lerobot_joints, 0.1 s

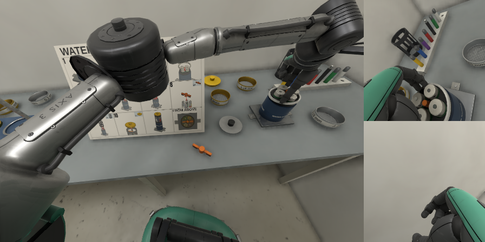R joints 147 4 -30 56 29 -110 24, 478 -95 688, 58 0 -82, 82 -1 58, 17, tips 15 24 124, 15 70 126, 6 43 74, -10 40 66, -22 39 60. L joints 111 -11 -90 62 68 -67 51, 569 -229 116, 1 0 -100, -89 46 -1, 71, tips 15 -3 124, 23 -89 125, 6 -89 125, -10 -40 66, -22 -39 60. Torso joints 154. Base. Head 13 38. Camera 187 20 385, 60 18 -78, 22 -97 -5
{"right_j1.pos": 147.2, "right_j2.pos": 3.7, "right_j3.pos": -30.1, "right_j4.pos": 56.3, "right_j5.pos": 29.4, "right_j6.pos": -110.4, "right_j7.pos": 24.3, "right_grip.pos": 18, "right_thumb_x.pos": 15.3, "right_thumb_y.pos": 24.1, "right_thumb_z.pos": 124.5, "right_index_x.pos": 15.4, "right_index_y.pos": 69.7, "right_index_z.pos": 125.5, "right_middle_x.pos": 6.2, "right_middle_y.pos": 43.2, "right_middle_z.pos": 74.2, "right_ring_x.pos": -9.8, "right_ring_y.pos": 40.0, "right_ring_z.pos": 66.0, "right_little_x.pos": -21.6, "right_little_y.pos": 38.9, "right_little_z.pos": 59.9, "left_j1.pos": 111.0, "left_j2.pos": -10.8, "left_j3.pos": -89.7, "left_j4.pos": 62.1, "left_j5.pos": 68.1, "left_j6.pos": -67.1, "left_j7.pos": 51.2, "left_grip.pos": 74, "left_thumb_x.pos": 14.8, "left_thumb_y.pos": -3.1, "left_thumb_z.pos": 124.4, "left_index_x.pos": 23.4, "left_index_y.pos": -89.3, "left_index_z.pos": 125.4, "left_middle_x.pos": 6.0, "left_middle_y.pos": -89.1, "left_middle_z.pos": 124.8, "left_ring_x.pos": -10.0, "left_ring_y.pos": -40.0, "left_ring_z.pos": 66.2, "left_little_x.pos": -21.7, "left_little_y.pos": -38.9, "left_little_z.pos": 60.0, "t1.pos": 153.7, "forward.pos": 0.0, "left.pos": 0.0, "turn_left.pos": 0.0, "pan.pos": 12.9, "tilt.pos": 37.8}

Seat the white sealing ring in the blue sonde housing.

{"right_j1.pos": 147.1, "right_j2.pos": 3.7, "right_j3.pos": -30.1, "right_j4.pos": 56.2, "right_j5.pos": 29.4, "right_j6.pos": -110.3, "right_j7.pos": 24.2, "right_grip.pos": 18, "right_thumb_x.pos": 15.2, "right_thumb_y.pos": 24.2, "right_thumb_z.pos": 124.5, "right_index_x.pos": 15.3, "right_index_y.pos": 69.9, "right_index_z.pos": 125.5, "right_middle_x.pos": 6.2, "right_middle_y.pos": 43.3, "right_middle_z.pos": 74.4, "right_ring_x.pos": -9.9, "right_ring_y.pos": 39.9, "right_ring_z.pos": 65.9, "right_little_x.pos": -21.3, "right_little_y.pos": 38.9, "right_little_z.pos": 59.9, "left_j1.pos": 110.1, "left_j2.pos": -11.3, "left_j3.pos": -90.3, "left_j4.pos": 61.4, "left_j5.pos": 67.8, "left_j6.pos": -66.6, "left_j7.pos": 51.0, "left_grip.pos": 77, "left_thumb_x.pos": 14.9, "left_thumb_y.pos": -3.1, "left_thumb_z.pos": 124.4, "left_index_x.pos": 23.5, "left_index_y.pos": -91.7, "left_index_z.pos": 125.3, "left_middle_x.pos": 6.0, "left_middle_y.pos": -90.8, "left_middle_z.pos": 125.1, "left_ring_x.pos": -10.0, "left_ring_y.pos": -40.7, "left_ring_z.pos": 65.5, "left_little_x.pos": -21.4, "left_little_y.pos": -39.2, "left_little_z.pos": 59.4, "t1.pos": 153.4, "forward.pos": 0.0, "left.pos": 0.1, "turn_left.pos": 0.0, "pan.pos": 12.9, "tilt.pos": 37.8}
